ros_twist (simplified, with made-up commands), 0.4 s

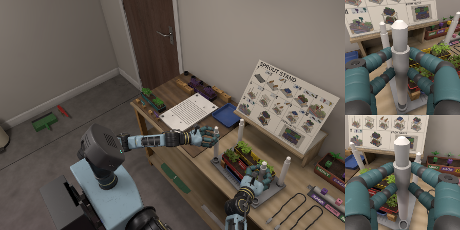R 574 -277 290, 95 24 -22, 24 -97 -1, 17, tips 19 -16 129, 19 16 130, -19 16 131, -19 -15 130. L 602 19 239, 88 -42 -23, -43 -90 -2, 16, tips 19 13 130, 19 -19 131, -19 -18 131, -19 14 130. Base. Camera -16 -597 1254, 38 61 -70, 79 -61 -10

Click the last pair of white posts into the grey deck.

right_twist: {linear: {x: 0.000, y: 0.000, z: -0.088}, angular: {x: -0.01, y: 0.01, z: 0.02}}
right_gripper: {position: 0.002}
right_thumb: {thumb_x: 0.000, thumb_y: 0.000, thumb_z: 0.000}
right_index: {index_x: 0.000, index_y: 0.000, index_z: 0.000}
right_middle: {middle_x: 0.000, middle_y: 0.000, middle_z: 0.000}
right_ring: {ring_x: 0.000, ring_y: 0.000, ring_z: 0.000}
left_twist: {linear: {x: -0.002, y: 0.000, z: -0.001}, angular: {x: 0.00, y: 0.00, z: -0.01}}
left_gripper: {position: 0.001}
left_thumb: {thumb_x: 0.000, thumb_y: 0.000, thumb_z: 0.000}
left_index: {index_x: 0.000, index_y: 0.000, index_z: 0.000}
left_middle: {middle_x: 0.000, middle_y: 0.000, middle_z: 0.000}
left_ring: {ring_x: 0.000, ring_y: 0.000, ring_z: 0.000}
cmd_vel: {linear: {x: 0.000, y: 0.000}, angular: {z: 0.000}}
